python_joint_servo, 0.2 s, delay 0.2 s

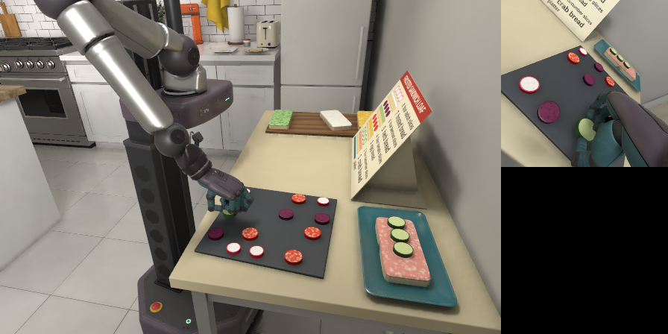R joints 95 62 38 121 35 7 -128, 323 -222 28, 0 0 -100, 94 34 0, 20, tips 17 22 106, 17 71 108, 6 44 70, -10 41 62, -21 40 56. Torso joints 767. Base. Camera 683 -800 522, -40 78 -47, 90 44 -4
arm.servo_j([1.655, 1.075, 0.666, 2.120, 0.608, 0.118, -2.239])
arm.gripper.move(0.020)
arm.move_thumb(0.017, 0.022, 0.106)
arm.move_index(0.017, 0.071, 0.108)
arm.move_middle(0.006, 0.044, 0.070)
arm.move_ring(-0.010, 0.041, 0.062)
arm.move_little(-0.021, 0.040, 0.056)
torso.move(0.767)
base.move(0.000, 0.000, 0.000)

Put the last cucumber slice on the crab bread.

arm.servo_j([1.354, 0.987, 0.633, 1.965, 0.692, 0.167, -2.017])
arm.gripper.move(0.018)
arm.move_thumb(0.017, 0.023, 0.106)
arm.move_index(0.017, 0.070, 0.107)
arm.move_middle(0.006, 0.044, 0.072)
arm.move_ring(-0.010, 0.040, 0.064)
arm.move_little(-0.021, 0.039, 0.057)
